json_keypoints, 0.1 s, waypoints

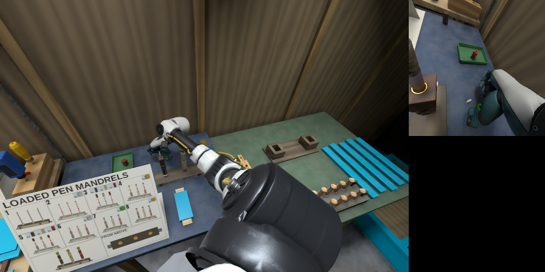R 508 -428 849, -8 14 -99, 96 26 -4, 32, tips 16 13 114, 16 76 108, 6 44 74, -10 40 66, -21 39 60. Base. Head -58 45. Camera 35 -74 1552, 38 -60 -71, -85 -53 0
{"arm": {"points": [516.8, -444.6, 967.2, 482.3, -435.1, 849.7, 532.7, -421.3, 847.7], "thumb": [16.0, 12.8, 114.2], "index": [16.0, 76.5, 108.0], "middle": [6.2, 43.9, 74.1], "ring": [-9.5, 39.8, 66.2], "little": [-21.3, 39.2, 59.5]}, "base": [0.0, 0.0, 0.000], "head": [-1.009, 0.782]}

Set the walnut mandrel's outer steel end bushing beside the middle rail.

{"arm": {"points": [514.5, -429.0, 964.2, 491.2, -436.6, 845.3, 523.9, -420.5, 843.5], "thumb": [17.3, 25.5, 106.3], "index": [17.4, 68.7, 107.6], "middle": [6.2, 43.8, 73.0], "ring": [-9.5, 39.9, 64.7], "little": [-21.0, 39.3, 59.1]}, "base": [-0.1, -0.1, -0.001], "head": [-1.001, 0.781]}
